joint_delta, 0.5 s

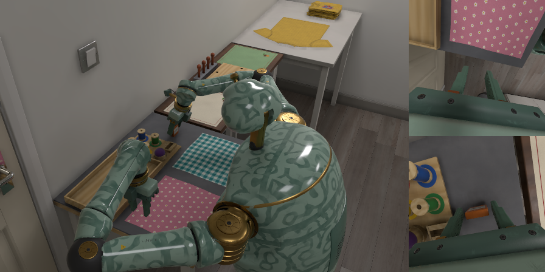R joints 115 59 -100 100 -124 84 19, 623 -330 34, 31 0 -95, -1 -100 0, 57. L joints 116 48 -78 127 150 -127 36, 433 181 132, -1 1 -100, -100 1 1, 36. Torso joints 149. Base. Camera -88 808 1004, 36 -71 -60, -89 -45 1

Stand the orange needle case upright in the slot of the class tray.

R502500500500501503498473 B500500500
